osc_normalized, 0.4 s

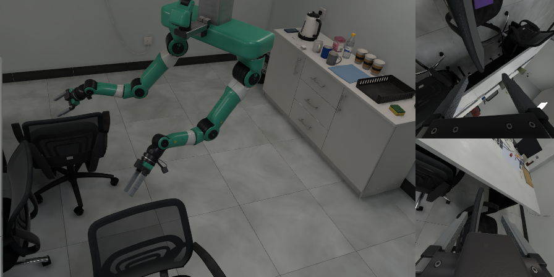R 399 -648 905, 38 -68 -63, -43 -73 53, 80. L 574 57 903, 79 2 -61, 40 74 54, 80. Camera 1336 880 2063, -67 -42 -61, -59 80 10

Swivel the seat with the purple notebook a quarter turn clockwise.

[0.000, 0.000, 0.000, 0.000, 0.000, 0.000, -1.00, -0.054, 0.033, -0.152, 0.073, 0.045, 0.071, -1.00]
